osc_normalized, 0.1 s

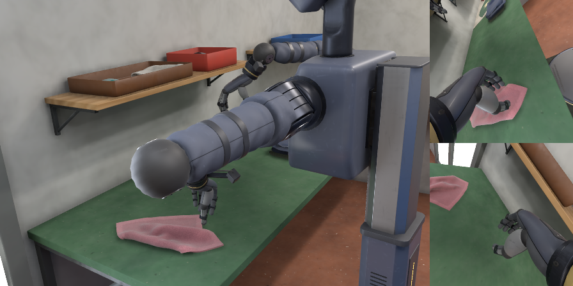R 470 -135 290, 0 -1 -100, 83 55 0, 41, tips 15 19 124, 21 75 125, 4 75 125, -13 76 122, -28 77 109. L 308 220 103, 9 4 -100, -41 91 0, 38, tips 15 -20 124, 21 -73 125, 4 -73 125, -12 -74 122, -27 -76 109. Base. Camera -365 957 647, 62 -72 -32, -77 -63 -5

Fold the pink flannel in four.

[-0.002, 0.028, -0.023, 0.000, 0.000, -0.035, 0.17, 0.000, 0.000, 0.000, 0.000, 0.000, 0.000, 0.000, -0.007, 0.000, 0.000, 0.000, 0.000, 0.000, 0.000, 0.000, 0.075, 0.026, 0.028, -0.004, 0.013, 0.025, 0.20, 0.000, 0.000, 0.000, 0.000, 0.000, 0.000, 0.000, 0.000, 0.000, 0.000, 0.000, 0.000, 0.000, 0.000, 0.000, 0.000, 0.000, 0.000]
